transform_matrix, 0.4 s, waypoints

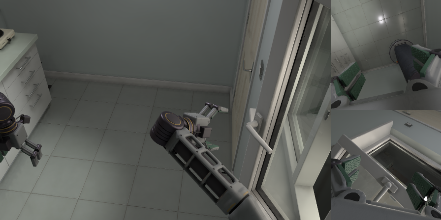R 577 -388 1554, 61 -63 -48, 52 -13 84, 112. L 451 256 1437, 0 0 -100, 0 -100 0, 112. Camera -206 -329 2303, 74 10 -66, 14 -99 0
right matrix: 0.594 0.524 0.611 0.577 0.764 -0.129 -0.632 -0.388 -0.252 0.842 -0.477 1.554; gripper: 0.112
left matrix: 1.000 0.000 -0.002 0.451 0.000 -1.000 0.000 0.256 -0.002 0.000 -1.000 1.437; gripper: 0.112

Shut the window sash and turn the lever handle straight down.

right matrix: 0.710 0.415 0.570 0.566 0.680 -0.190 -0.708 -0.418 -0.185 0.890 -0.417 1.565
left matrix: 1.000 0.000 -0.001 0.451 0.000 -1.000 0.000 0.256 -0.001 0.000 -1.000 1.437
